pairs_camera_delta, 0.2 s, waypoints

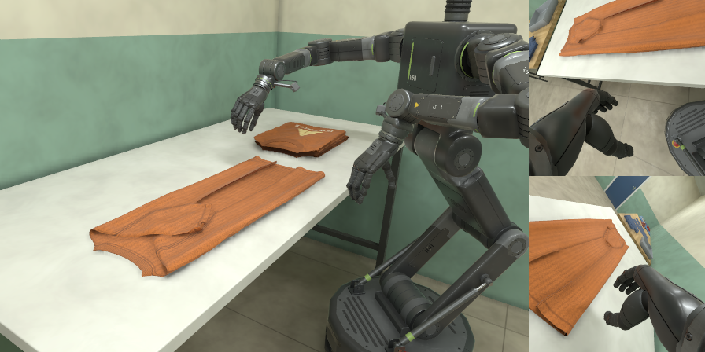R -56 -157 1332, -29 90 32, -37 20 -91, 50, tips 15 14 124, 21 79 125, 4 79 125, -13 80 122, -28 81 109. L 277 36 1026, 25 88 41, 95 -30 8, 83, tips 15 3 124, 21 -96 125, 4 -95 125, -13 -97 122, -28 -97 106. Base. Camera 481, 3 -93 -37

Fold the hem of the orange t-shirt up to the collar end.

R: position x=+15 y=+2 z=+9 rotation rx=+1.2 ry=+3.7 rz=-6.6 grip=+1 thumb thumb_x=+0 thumb_y=+0 thumb_z=+0 index index_x=+0 index_y=+0 index_z=+0 ring ring_x=+0 ring_y=+0 ring_z=+0 | L: position x=+0 y=+0 z=+0 rotation rx=+0.1 ry=+0.0 rz=+0.0 grip=-1 thumb thumb_x=+0 thumb_y=+0 thumb_z=+0 index index_x=+0 index_y=+0 index_z=+0 middle middle_x=+0 middle_y=+0 middle_z=+0 ring ring_x=+0 ring_y=+0 ring_z=+0 little little_x=+0 little_y=+0 little_z=+0 | base forward=+0 left=+0 turn_left=+0.0
